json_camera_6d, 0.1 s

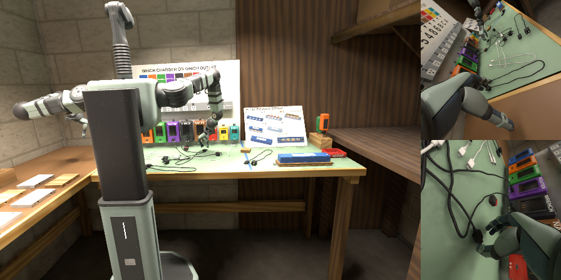R -37 41 1444, 22 84 50, -84 -10 53, 33, tips 13 17 104, 20 62 105, 5 62 105, -8 34 56. L -727 -28 1309, 5 96 26, -92 15 -36, 81, tips 13 10 103, 18 -89 104, 3 -90 105, -11 -90 102. Base. Camera 447, -5 -97 -25
{"right": {"position": [-0.037, 0.041, 1.444], "rotation": [-0.498, 0.535, -0.682, -0.839, -0.099, 0.535], "gripper": 0.033, "thumb": [0.013, 0.017, 0.104], "index": [0.020, 0.062, 0.105], "middle": [0.005, 0.062, 0.105], "ring": [-0.008, 0.034, 0.056]}, "left": {"position": [-0.727, -0.028, 1.309], "rotation": [0.385, 0.218, -0.897, -0.921, 0.148, -0.359], "gripper": 0.081, "thumb": [0.013, 0.010, 0.103], "index": [0.018, -0.089, 0.104], "middle": [0.003, -0.090, 0.105], "ring": [-0.011, -0.090, 0.102]}, "base": [0.000, 0.000, 0.000]}

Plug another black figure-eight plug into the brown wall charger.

{"right": {"position": [-0.043, 0.054, 1.456], "rotation": [-0.510, 0.537, -0.672, -0.831, -0.107, 0.545], "gripper": 0.033, "thumb": [0.013, 0.016, 0.105], "index": [0.020, 0.062, 0.105], "middle": [0.005, 0.062, 0.105], "ring": [-0.008, 0.034, 0.056]}, "left": {"position": [-0.728, -0.027, 1.310], "rotation": [0.385, 0.217, -0.897, -0.921, 0.149, -0.359], "gripper": 0.081, "thumb": [0.013, 0.010, 0.103], "index": [0.018, -0.089, 0.104], "middle": [0.003, -0.089, 0.105], "ring": [-0.011, -0.090, 0.102]}, "base": [0.000, 0.000, 0.000]}
